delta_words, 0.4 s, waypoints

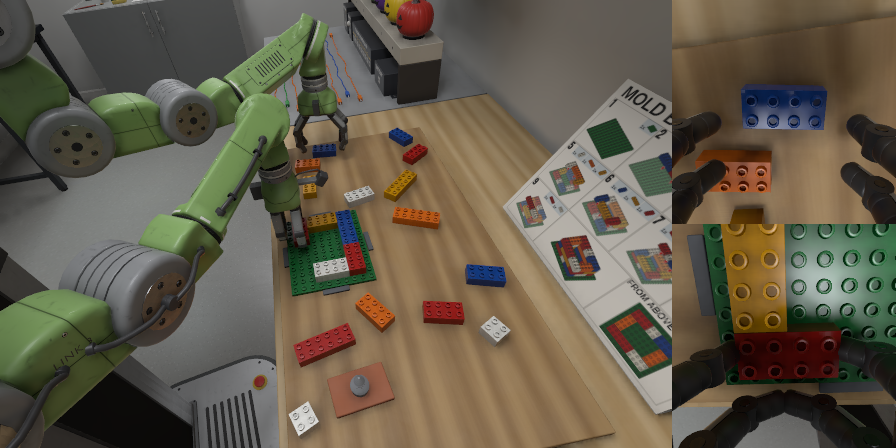R -139 520 493, 1 100 0, 16 0 -99, 56, tips 18 -33 145, 18 39 145, -18 5 140, -18 -5 140. L -79 496 776, 0 100 0, 100 0 0, 81, tips 19 48 147, 18 -49 147, -18 -49 146, -18 49 147. Base. Camera 1356, -7 72 69, 100 9 0

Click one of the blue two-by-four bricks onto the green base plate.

R left 1 down 6 near 2 tipnear 1 ccw 1 tipleft 1 close 14t500500501i500499501m500499500r500501500 L down 19 away 1 tipaway 0 close 18t500488500i500511500m500511500r500490500 B500500500
